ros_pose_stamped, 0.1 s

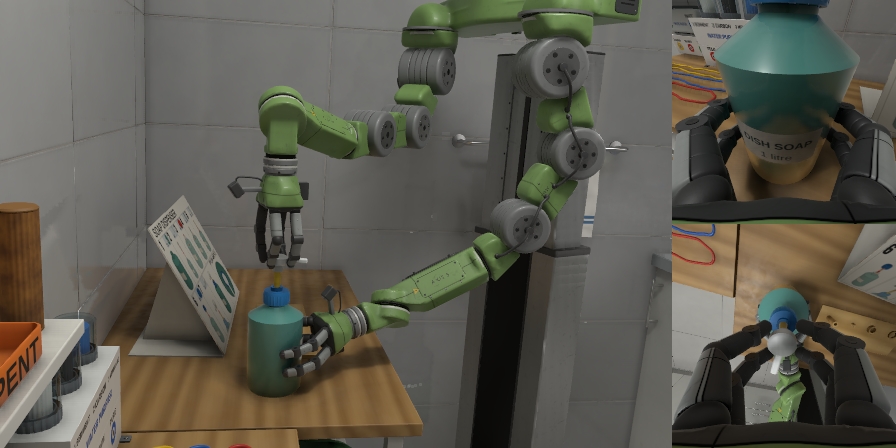R 583 98 1028, 0 0 -100, -4 -100 0, 26, tips 18 -20 147, 18 21 147, -18 21 147, -18 -21 147. L 579 99 849, 98 2 -21, 2 -100 0, 92, tips 18 54 147, 18 -54 147, -18 -53 147, -18 54 147. Base. Camera 991 1092 1308, -46 -87 -20, -89 46 5
right_pose: {position: {x: 0.5833, y: 0.0979, z: 1.0278}, orientation: {x: -1.000, y: 0.022, z: -0.002, w: 0.001}}
right_gripper: {position: 0.0256}
right_thumb: {thumb_x: 0.0183, thumb_y: -0.0205, thumb_z: 0.1465}
right_index: {index_x: 0.0184, index_y: 0.0212, index_z: 0.1466}
right_middle: {middle_x: -0.0184, middle_y: 0.0210, middle_z: 0.1466}
right_ring: {ring_x: -0.0184, ring_y: -0.0208, ring_z: 0.1469}
left_pose: {position: {x: 0.5792, y: 0.0994, z: 0.8489}, orientation: {x: -0.776, y: -0.009, z: -0.630, w: 0.007}}
left_gripper: {position: 0.0918}
left_thumb: {thumb_x: 0.0184, thumb_y: 0.0540, thumb_z: 0.1473}
left_index: {index_x: 0.0184, index_y: -0.0537, index_z: 0.1468}
left_middle: {middle_x: -0.0184, middle_y: -0.0531, middle_z: 0.1469}
left_ring: {ring_x: -0.0184, ring_y: 0.0542, ring_z: 0.1466}
base: {forward: 0.0000, left: 0.0000, turn_left: 0.000}

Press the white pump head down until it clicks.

right_pose: {position: {x: 0.5833, y: 0.0977, z: 1.0280}, orientation: {x: -1.000, y: 0.022, z: -0.002, w: 0.001}}
right_gripper: {position: 0.0137}
right_thumb: {thumb_x: 0.0183, thumb_y: -0.0166, thumb_z: 0.1455}
right_index: {index_x: 0.0184, index_y: 0.0154, index_z: 0.1451}
right_middle: {middle_x: -0.0184, middle_y: 0.0152, middle_z: 0.1451}
right_ring: {ring_x: -0.0184, ring_y: -0.0148, ring_z: 0.1453}
left_pose: {position: {x: 0.5793, y: 0.0992, z: 0.8489}, orientation: {x: -0.776, y: -0.008, z: -0.630, w: 0.008}}
left_gripper: {position: 0.0771}
left_thumb: {thumb_x: 0.0184, thumb_y: 0.0277, thumb_z: 0.1458}
left_index: {index_x: 0.0174, index_y: -0.0127, index_z: 0.1408}
left_middle: {middle_x: -0.0194, middle_y: -0.0130, middle_z: 0.1409}
left_ring: {ring_x: -0.0194, ring_y: 0.0092, ring_z: 0.1405}
base: {forward: -0.0001, left: -0.0001, turn_left: 0.000}
